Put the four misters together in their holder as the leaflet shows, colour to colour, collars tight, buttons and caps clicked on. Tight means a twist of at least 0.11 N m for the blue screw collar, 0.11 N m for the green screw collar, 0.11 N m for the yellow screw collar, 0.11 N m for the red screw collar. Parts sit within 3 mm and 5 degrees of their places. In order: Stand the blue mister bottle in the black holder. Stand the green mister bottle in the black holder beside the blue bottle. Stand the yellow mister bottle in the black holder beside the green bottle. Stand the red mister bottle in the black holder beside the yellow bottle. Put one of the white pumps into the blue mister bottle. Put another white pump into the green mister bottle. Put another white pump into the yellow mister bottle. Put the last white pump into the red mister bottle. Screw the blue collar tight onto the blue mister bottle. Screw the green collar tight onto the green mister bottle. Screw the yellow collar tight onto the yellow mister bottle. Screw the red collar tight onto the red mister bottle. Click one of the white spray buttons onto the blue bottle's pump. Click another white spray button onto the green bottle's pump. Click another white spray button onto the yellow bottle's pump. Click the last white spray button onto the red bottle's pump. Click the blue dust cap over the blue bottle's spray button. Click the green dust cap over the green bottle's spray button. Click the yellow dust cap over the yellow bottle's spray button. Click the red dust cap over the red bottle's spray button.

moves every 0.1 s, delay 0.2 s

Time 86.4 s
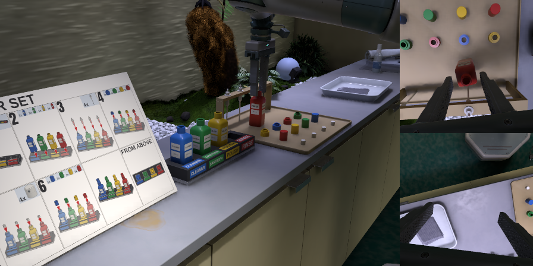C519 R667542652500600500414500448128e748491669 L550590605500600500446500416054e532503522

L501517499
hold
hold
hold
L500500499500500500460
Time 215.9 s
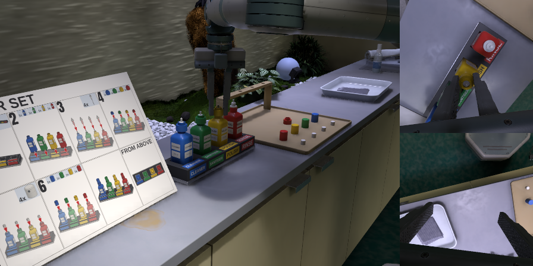C519 R667542651500600500414500448128e749490669 L514585535500600500600500495027e535510452

L501499500500576500500
L501499500500576500500e499499503
L502499499500576500500
L502499499500576500500
L502499500500576500500e499499503
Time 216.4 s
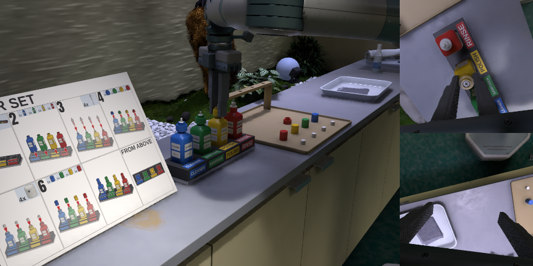C519 R667542651500600500414500448128e749490669 L513586535499600500537500407027e535510452

L501499500500576500500
L501499500500576500500
L501499500500576500500
L501499500500572500500e499499503
L501499500500553500500
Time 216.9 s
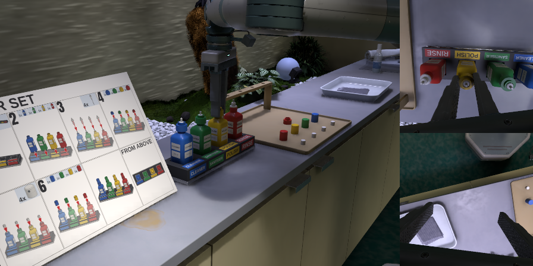C519 R667542651500600500414500448128e749490669 L514586535500600500448500415027e535511452

L501499500500531500500
hold
hold
hold
hold
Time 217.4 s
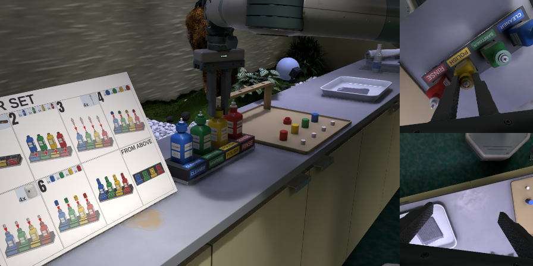C519 R667542651500600500414500448128e749490669 L514586535500600500410500456027e535511452

L502499500501500500511
hold
hold
L501499499500500500500
L501499499500496500500
L501499499500477500500
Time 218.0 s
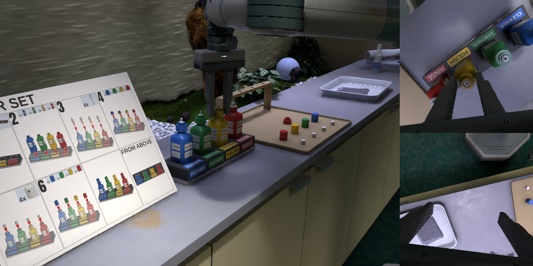C519 R667542651500600500414500448128e749490669 L514586535500600500410500457038e535511452

L501499500500455500500
L501499500500437500500e499497503
L501499500500428500500
L501498500500425500500
L501498499500424499500
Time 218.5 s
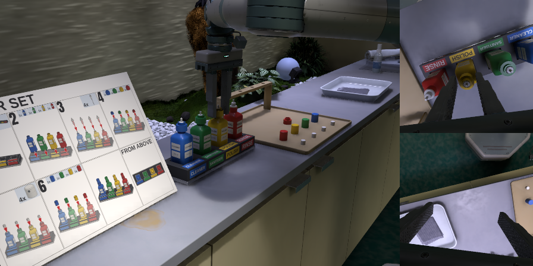C519 R667542651500600500414500448128e749490669 L514586535500600500439500421038e535511452

L501498499500424499500e499499503
L501499499500424499500
L501499500500424500500
L501499500500424500500e499498503
L501499500500423500500
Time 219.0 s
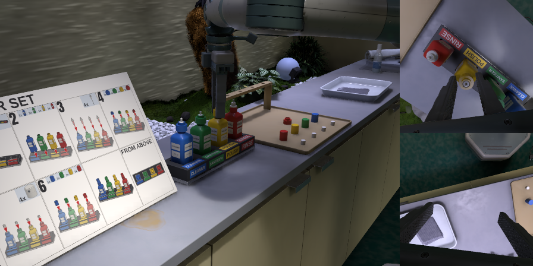C519 R667542651500600500414500448128e749490669 L514586535500600500527500404038e535511452

L501499500500423500500
L501499500500423500500e500496501
L501499499500424500500
L501498500500424500500
L501498500500424500500
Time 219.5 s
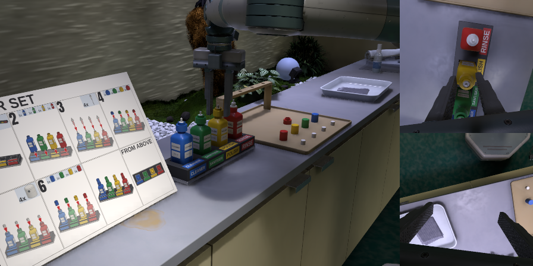C519 R667542651500600500414500448128e749490669 L514586535500600500597500475038e535510452

L501499500500424500500
L501499499500424500500e499498503
L501499499500424500500
L501498500500423500500
L502499500500423500500e499497504
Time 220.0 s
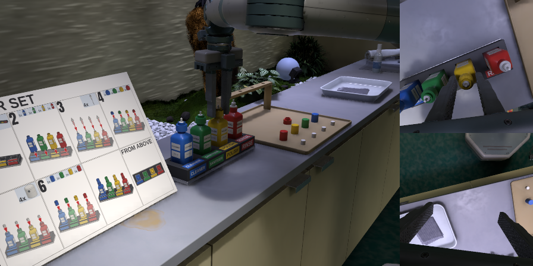C519 R667542652500600500414500448128e749490669 L514586535500600500571500570038e535510452

L502499500500423500500
L501499500500424500500
L501498500500428500500
L501499499500447500500
L501499499500469500500
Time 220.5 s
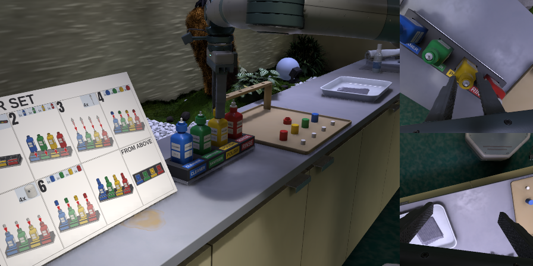C519 R667542652500600500414500448128e749490669 L514586535500600500475500597038e536510452

hold
L501499500500496500463
hold
hold
hold
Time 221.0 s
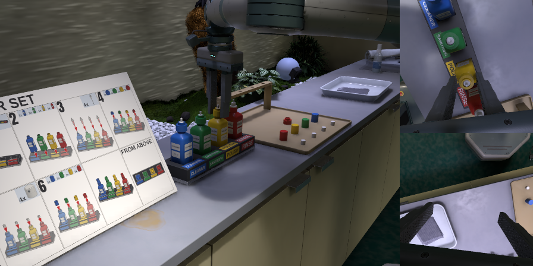C519 R667542651500600500414500448128e749490669 L514586535500600500434500575032e536510452

L501499500500504500500e499495504
L501499500500523500500
L501499500500545500500
L502499500500563500500
L502499499500572500500e499501502
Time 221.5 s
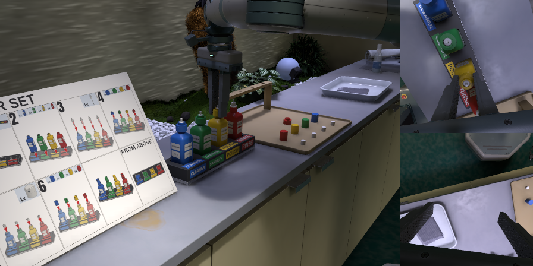C519 R667542651500600500414500448128e749490669 L514586535500600500449500586027e535509453

L502499499501575500500
L501499499501576500500
L501499500501576500500e500499500
L501499500500576500500
L501499500500576500500
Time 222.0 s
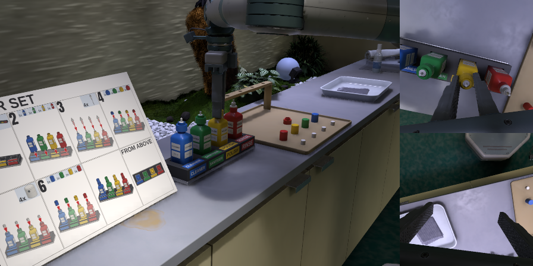C519 R667542651500600500414500448128e749490669 L514586534500600500536500593027e535510452

L501499500501576500500
L501499500501577500500e500499500
L501499500501577500500
L502499500501577500500
L502499500500576500500
